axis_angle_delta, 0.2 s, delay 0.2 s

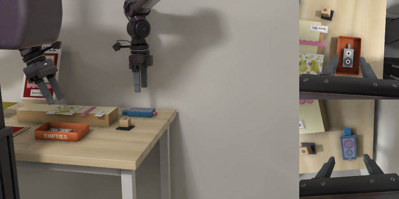R 512 -173 908, 0 0 -100, 99 13 0, 72. L 216 -14 925, 6 -41 -91, -99 -15 0, 52. Base. Camera -825 -788 1223, 89 39 -24, 39 -92 -3

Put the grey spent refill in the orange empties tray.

done
